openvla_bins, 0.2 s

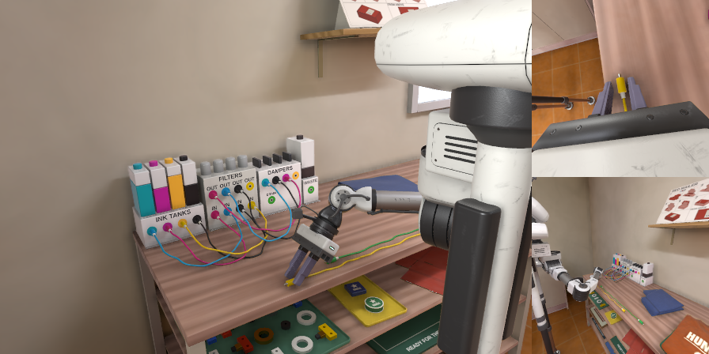R 68 242 909, -53 84 -8, -49 -23 84, 27. Base. Camera 532, -6 -95 -31

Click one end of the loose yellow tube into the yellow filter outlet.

128 130 128 128 128 128 62 128 128 128
